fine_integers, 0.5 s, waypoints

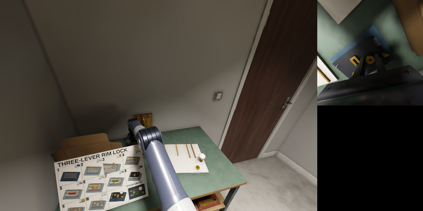R 705 85 61, -2 0 -100, 37 93 0, 29. Base. Camera 29 126 776, 84 -27 -47, -31 -95 0
70479,8501,6067,-5878,-30708,32,2877,0,0,0

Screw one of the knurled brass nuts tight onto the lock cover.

70521,8478,6014,11229,-29184,-6,2877,8,-6,-4
